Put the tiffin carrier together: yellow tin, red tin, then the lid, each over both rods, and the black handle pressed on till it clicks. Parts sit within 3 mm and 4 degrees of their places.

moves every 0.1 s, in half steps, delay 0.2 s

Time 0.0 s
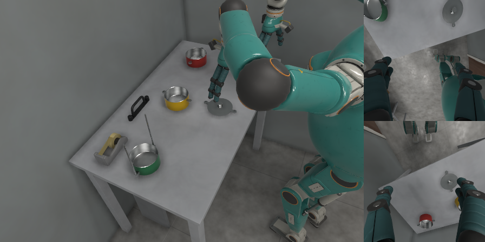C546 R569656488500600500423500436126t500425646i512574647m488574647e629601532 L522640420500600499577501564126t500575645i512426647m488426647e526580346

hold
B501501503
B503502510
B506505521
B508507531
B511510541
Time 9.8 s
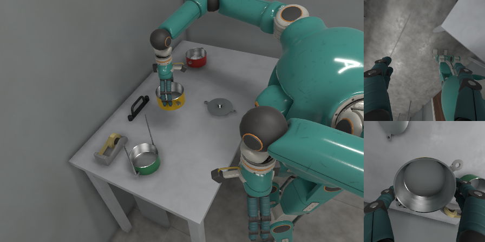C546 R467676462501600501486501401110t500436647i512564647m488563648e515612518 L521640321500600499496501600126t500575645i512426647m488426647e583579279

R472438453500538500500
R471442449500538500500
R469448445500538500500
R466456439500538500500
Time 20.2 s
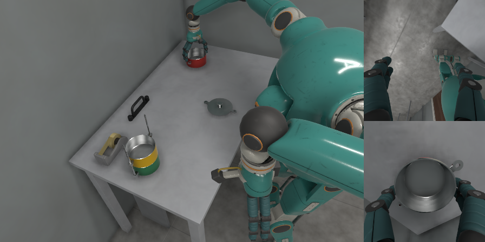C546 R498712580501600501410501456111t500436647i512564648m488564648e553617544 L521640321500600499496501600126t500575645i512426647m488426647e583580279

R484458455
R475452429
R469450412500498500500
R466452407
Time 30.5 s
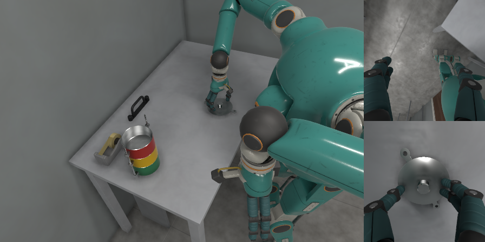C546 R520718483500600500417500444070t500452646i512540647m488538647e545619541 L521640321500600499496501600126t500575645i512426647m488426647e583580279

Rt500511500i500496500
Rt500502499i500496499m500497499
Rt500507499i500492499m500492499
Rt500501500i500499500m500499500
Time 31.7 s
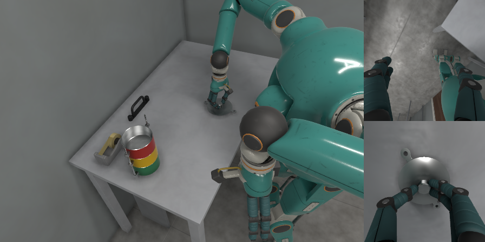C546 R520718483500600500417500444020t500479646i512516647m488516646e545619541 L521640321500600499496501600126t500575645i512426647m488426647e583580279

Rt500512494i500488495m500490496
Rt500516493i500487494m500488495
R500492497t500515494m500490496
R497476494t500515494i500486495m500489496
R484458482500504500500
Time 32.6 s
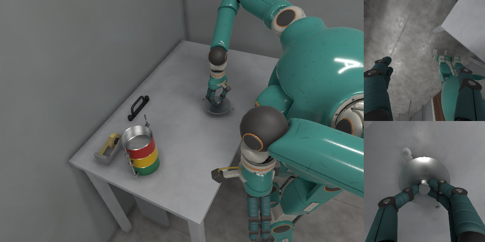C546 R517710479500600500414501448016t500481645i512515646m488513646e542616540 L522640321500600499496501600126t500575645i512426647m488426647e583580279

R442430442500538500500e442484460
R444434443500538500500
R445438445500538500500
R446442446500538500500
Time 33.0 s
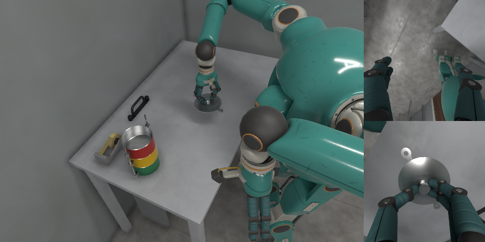C546 R503693465501600500403501475016t500481645i512515647m488513646e528613530 L521640321500600499496501600126t500575645i512426647m488426647e583580279

R446444446500538500500
R446444446500538500500
R446444446500538500500
R445446447499538501500
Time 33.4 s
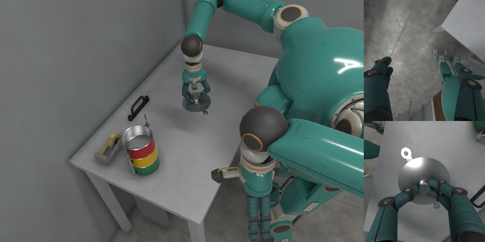C546 R493682455501600501400501500016t500481645i512515647m488513646e520611523 L521640321500600499496501600126t500575645i512426647m488426647e583580279

R444448446499538501500
R442450445501538501500
R441452443501538501500
R435456441500538500500e465476428
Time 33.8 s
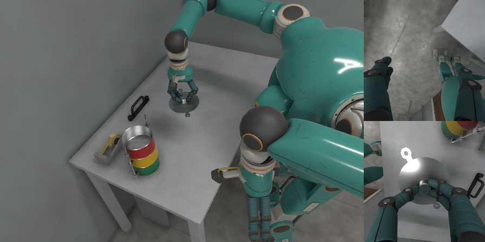C546 R481670443501600500404501529016t500481645i512515647m488513646e511608511 L521640321500600499496501600126t500575645i512426647m488426647e583580279

R431460440500536500500
R422470437500536500500
R416482435499536501500
R415500439500534503500
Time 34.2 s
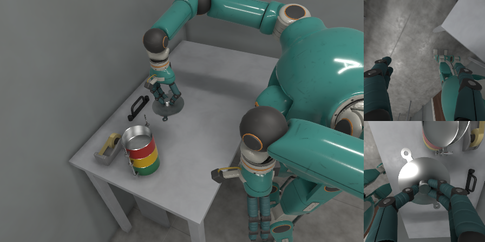C546 R467661430502600501416501554016t500481645i512515647m488513646e503604495 L521640321500600499496501600126t500575645i512426647m488426647e583580279

R420512446501530501500
R433518458501522501500
R453516471
R474510484
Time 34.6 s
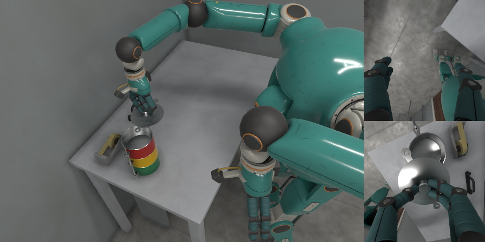C546 R448660416502600501434501575016t500481645i512515647m488513646e497606468 L521640321500600499496501600126t500575645i512426647m488426647e583580279

R488504495
R497502500499500501500
hold
hold
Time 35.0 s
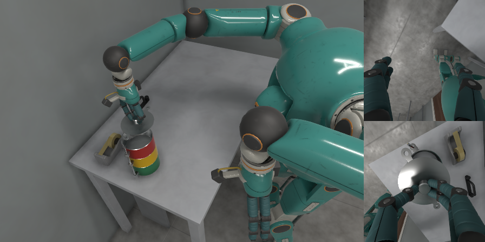C546 R443662413501600501436500576016t500481645i512515647m488513646e497607463 L521640321500600499496501600126t500575645i512426647m488426647e583580278

R493504493500500503500
R487510488
R484512485502500504500
R485512487500498506500
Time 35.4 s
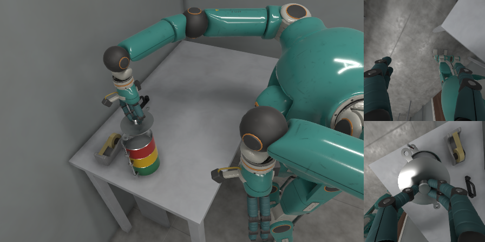C546 R442663412500600501436500577016t500481645i512515647m488513646e497608461 L521640321500600499496501600126t500575645i512426647m488426647e583580278

R491514492
R497520497
R500528500
R500534500
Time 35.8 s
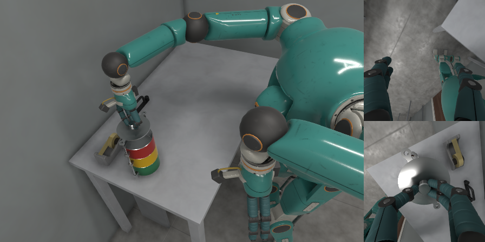C546 R439665410498600501435498576016t500481645i512515647m488513646e497609458 L521640321500600499496501600126t500575645i512426647m488426647e583580278

R500540500
R500542500
R499532499e501512496
R500522497e501504496
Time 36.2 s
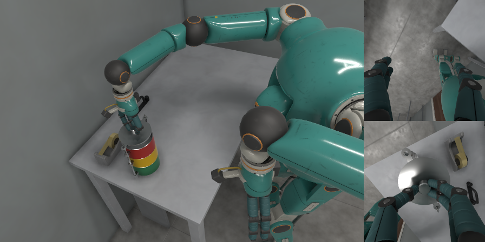C546 R439672410498600501435498576016t500481645i512515647m488513646e497613459 L521640321500600499496501600126t500575645i512426647m488426647e583580278

Ri500486494m500491497
hold
hold
R500502500t500512496i500489496m500493498
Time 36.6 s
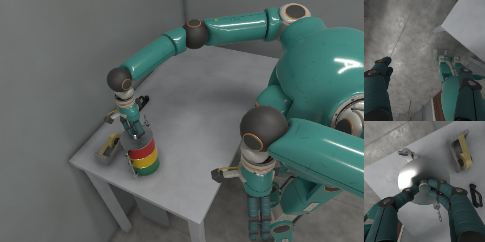C546 R439677410497600501435498576016t500482645i512515647m488514646e497615458 L522640321500600499496501600126t500575645i512426647m488426647e583580279

R500504500t500504499i500496499m500497499
Rt500499500i500501500m500501500
Rt500498500i500502500m500502500
R500502500t500497500i500503500m500503500
R500496500t500496500i500504500m500504500
R500482500t500487500i500514499m500515500
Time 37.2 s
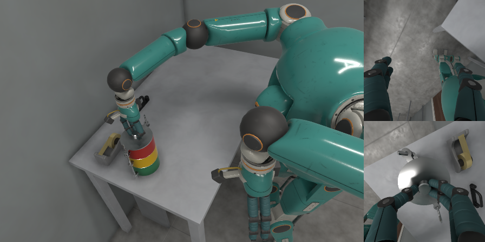C546 R439678410497600501435498576021t500479645i512518647m488516646e497615458 L522640321500600499496501600126t500575645i512426647m488426647e583580279

R499464501t500489500i500512500m500513500
R499446507t500494500i500508500
R498438517
R492444541500496500500
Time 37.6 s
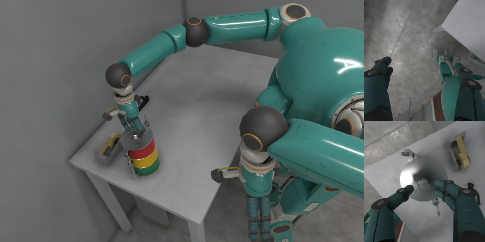C546 R439672410497600501435498576043t500469645i512529647m488528646e497613458 L521640321500600499496501600126t500575645i512426647m488426647e583580279

R486462569501492501500
R483488587501490501500
R481510599501488501500e503498571
R482530600503488503500
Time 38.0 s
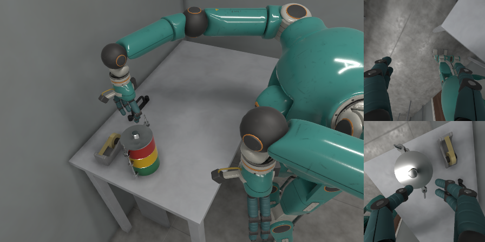C546 R437662421497600501432497573045t500468645i512530647m488530646e497608465 L522640321500600499496501600126t500575645i512426647m488426647e583580279

R483542596503486503500
R483552593504486501500
R483556590503486503500
R484560586503486503500
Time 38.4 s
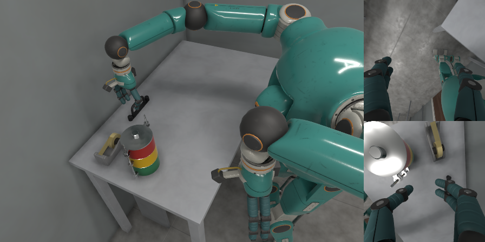C546 R433669442495600502425495566045t500468645i512530647m488530646e498609480 L522640321500600499496501600126t500575645i512426647m488426647e583580279

R484564586503486503500
R484564586503486503500e509528535
R486564584501486501500e510526531
R486564584501486501500
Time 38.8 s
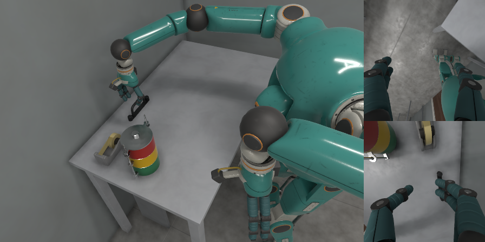C546 R430683461493600504419492558045t500468645i512530647m488530646e500616490 L521640321500600499496501600126t500575645i512426647m488426647e583580279

R486564584503488503500
R485558581503490503500
R486552574501492501500
R487538559501496501500
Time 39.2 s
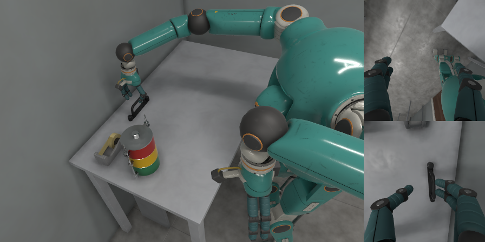C546 R427696479492600505414490549045t500468645i512530647m488530646e502623496 L521640321500600499496501600126t500575645i512426647m488426647e583580279

R493526540
R495510520
hold
hold
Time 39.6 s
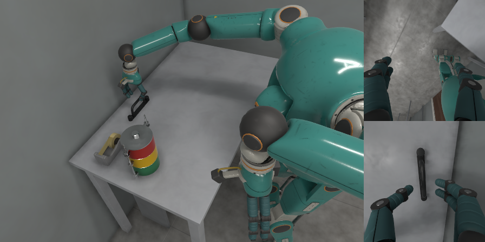C546 R425704491491599505412490547045t500468645i512530647m488530646e502629495 L521640321500600499496501600126t500575645i512426647m488426647e583580279

hold
R500512500t500504500i500496500m500496500
R501524501501498501500i500495500
R501532501t500505500i500495500m500496500
R499528501t500505500i500495500m500496500
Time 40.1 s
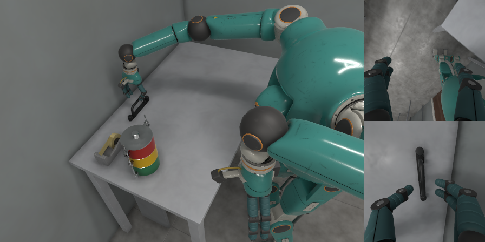C546 R424705491491599506412489547041t500470645i512528647m488528646e502631495 L522640321500600499496501600126t500575645i512426647m488426647e583580279

R499526499t500504500m500496500
R500520500m500498500
R500510500t500507498i500494498m500494499
Rt500502500i500498500m500499500
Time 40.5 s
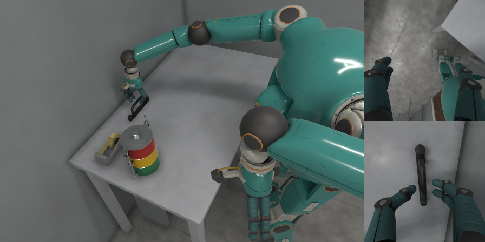C546 R424711491491599506412489546031t500476645i512523647m488524646e502634493 L521640321500600499496501600126t500575645i512426647m488426647e583580279

Rt500507498i500494499m500495499
Rt500497501i500502501m500501501
Rt500501501i500498501m500498501
Rt500507502i500497501m500490501
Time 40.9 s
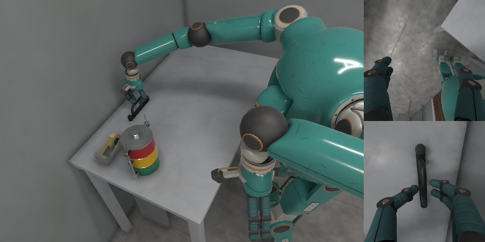C546 R424712491490599506412489546021t500481644i512518646m488520646e502634492 L521640321500600499496501600126t500575645i512426647m488426647e583580279

Rt500509501i500495500m500490500
Rt500505500i500494500m500494500
Rt500503500i500494500m500497500
Rt500506497i500496498m500495498
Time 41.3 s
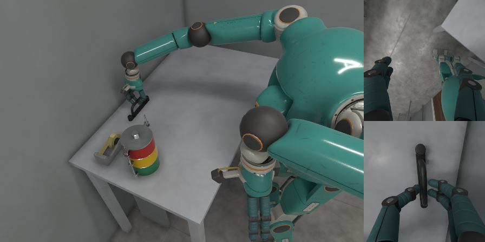C546 R424712491490599506412489546011t500486646i512515647m488513647e502634492 L521640321500600499496501600126t500575645i512426647m488426647e583580279

Rt500512494i500493496m500491496
Rt500514493i500492496m500490495
R500498500m500490495
R501482499t500513494i500491496m500489495
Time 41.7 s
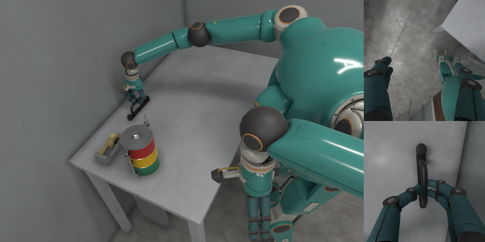C546 R424712491490599506412489546006t500489645i512512646m488511646e502634493 L521640321500600499496501600126t500575645i512426647m488426647e583580279

R501462493i500490496m500489496
R502440474
R505426450e499448513
R505418432500498500500t500513494
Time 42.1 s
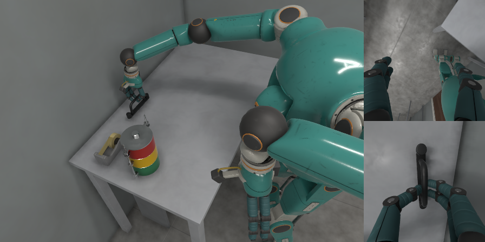C546 R424706490490599506412488546005t500489644i512512645m488511646e503632495 L521640321500600499496501600126t500575645i512426647m488426647e583580279

R506422422
R507428415501498499500
R504430412500496500500
R504432409
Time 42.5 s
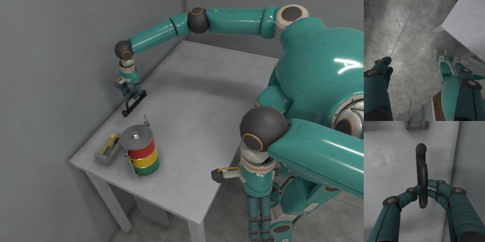C546 R426690475490599506412488545005t500489644i512512645m488511646e502622496 L522640321500600499496501600126t500575645i512426647m488426647e583580279

R504434409499498499500
R506436408500498497500e486464441
R504438409e488464435
R506438408500498500500e491468432
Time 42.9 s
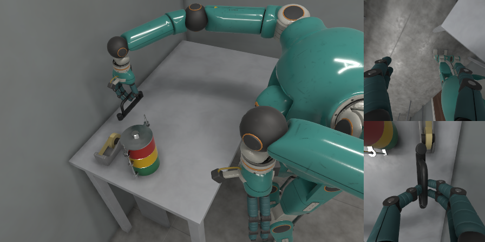C546 R427674453490599506411489543005t500489644i512512645m488511646e498613484 L521640321500600499496501600126t500575645i512426647m488426647e583580279

R508440405500496500500e494472429
R514448402e497474427
R518456400500498500500e499478426
R525464407e504480436
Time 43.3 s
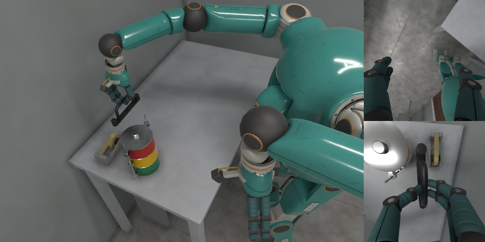C546 R428662435490599506410489542005t500489644i512512645m488511646e497608473 L522640321500600499496501600126t500575645i512426647m488426647e583580279

R531476415500498500500e506486449
R527490438
R521502459
R511502483
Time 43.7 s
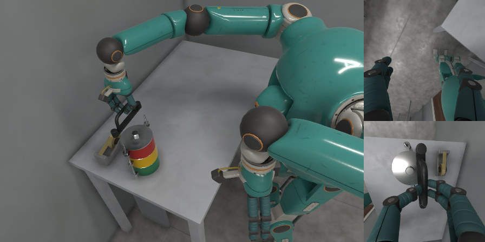C546 R434656416490599506409489541005t500489644i512512645m488511646e498603459 L522640321500600499496501600126t500575645i512426647m488426647e583580279

hold
R500500500
R500500500
R501500499
R507502495502498504500
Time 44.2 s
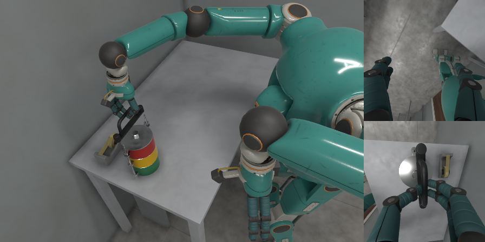C546 R436656412490599506409489541005t500489644i512512645m488511646e498603457 L522640321500600499496501600126t500575645i512426647m488426647e583580279

R514506491505498507500
R518508489505498507500
R515508489503498506500
R510510495503498503500
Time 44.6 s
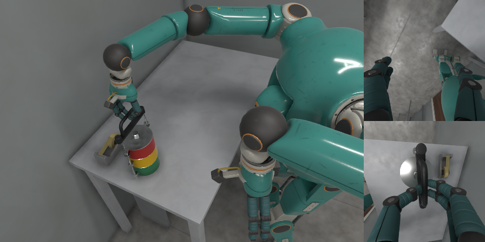C546 R438657411487599507409485539005t500489644i512512645m488511646e498603459 L521640321500600499496501600126t500575645i512426647m488426647e583580279

R504516498
R500520500
R499520499
R500518500
